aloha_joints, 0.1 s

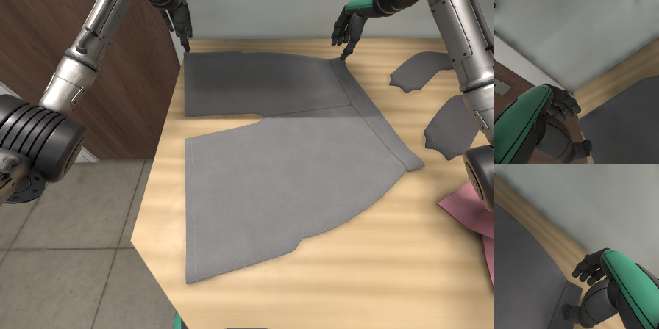R joints 77 33 -34 78 42 -76 15, 732 -249 867, 10 1 -100, 99 11 10, 46, tips 15 18 124, 21 78 125, 4 79 125, -12 79 122, -28 80 109. L joints 84 17 -39 64 26 -77 30, 772 167 868, 10 0 -100, -99 -9 -10, 46, tips 15 -17 124, 21 -77 125, 4 -78 125, -12 -79 122, -27 -81 109. Torso joints 123. Base. Head 0 42. Camera 206 0 1137, 51 0 -86, 0 -100 0
[1.467, 0.305, -0.679, 1.122, 0.457, -1.350, 0.516, 0.48, 0.015, -0.017, 0.124, 0.021, -0.077, 0.125, 0.004, -0.078, 0.125, -0.012, -0.079, 0.122, -0.027, -0.081, 0.109, 1.339, 0.582, -0.591, 1.353, 0.732, -1.325, 0.255, 0.48, 0.015, 0.018, 0.124, 0.021, 0.078, 0.125, 0.004, 0.079, 0.125, -0.012, 0.079, 0.122, -0.028, 0.080, 0.109, 0.123, 0.000, 0.000, 0.000, 0.001, 0.732]

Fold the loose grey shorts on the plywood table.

[1.542, 0.212, -0.692, 0.894, 0.451, -1.265, 0.469, 0.49, 0.015, -0.015, 0.125, 0.021, -0.077, 0.125, 0.004, -0.078, 0.125, -0.012, -0.079, 0.122, -0.027, -0.081, 0.109, 1.403, 0.509, -0.614, 1.178, 0.724, -1.279, 0.189, 0.49, 0.015, 0.015, 0.124, 0.022, 0.078, 0.125, 0.004, 0.079, 0.125, -0.012, 0.079, 0.122, -0.028, 0.080, 0.109, 0.123, 0.000, 0.000, 0.000, 0.001, 0.731]
